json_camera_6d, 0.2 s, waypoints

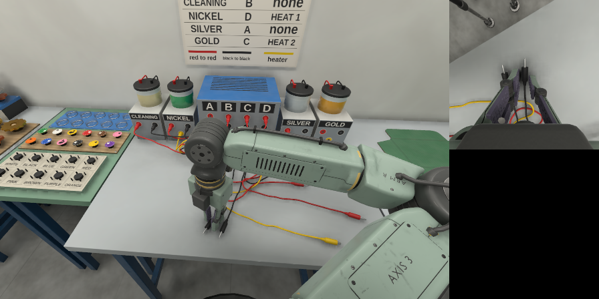R -31 174 530, 0 76 64, -86 -33 39, 18. Base. Camera 1301, 0 -75 -66
{"arm": {"position": [-0.031, 0.174, 0.530], "rotation": [-0.514, 0.551, -0.657, -0.858, -0.334, 0.391], "gripper": 0.018}, "base": [0.000, 0.000, 0.000]}

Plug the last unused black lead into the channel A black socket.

{"arm": {"position": [-0.031, 0.174, 0.530], "rotation": [-0.514, 0.548, -0.660, -0.858, -0.340, 0.386], "gripper": 0.009}, "base": [0.000, 0.000, 0.000]}
